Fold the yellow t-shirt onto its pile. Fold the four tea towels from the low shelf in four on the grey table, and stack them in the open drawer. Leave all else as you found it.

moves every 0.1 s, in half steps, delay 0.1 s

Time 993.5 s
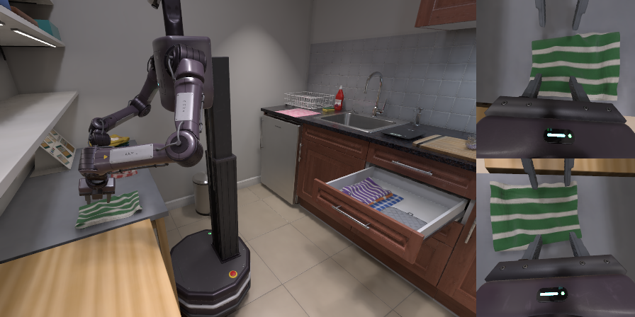C523 R347627467506585447413479456055e363558576 L359627443462585536588521544055e460560409

hold
R495502495 L495502495
R490502489500500498500 L492502490500500498500
R484504483501500496500 L485504484503500497500
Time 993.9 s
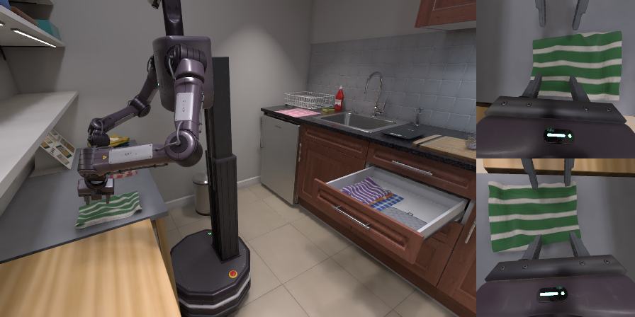C523 R346628466507585447413479456055e362558576 L358628442462585537588521544055e459560409

R479508478501498494500 L478508480503498497500
R475512475501498494500 L475512477503498495500
R476514473501498494503 L475514475503498495503
R477514476503498495500 L477512478503498495500
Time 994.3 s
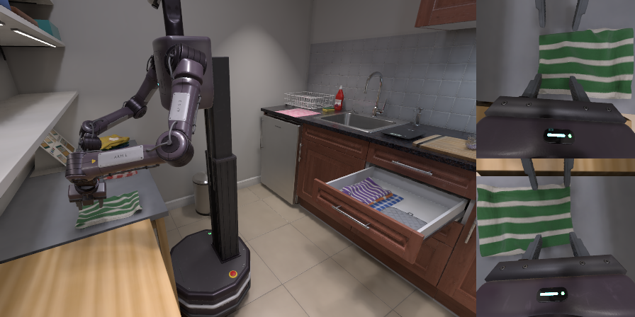C523 R340630461511585448412484455055e360558568 L353630437464585539588516545055e453560409

R478514480503500495500 L480514481503500495500
R481514485501500494500 L481514485503500495500
R483516487502498492500 L483516487503498495500
R484518490505498489500 L484518490506498491500
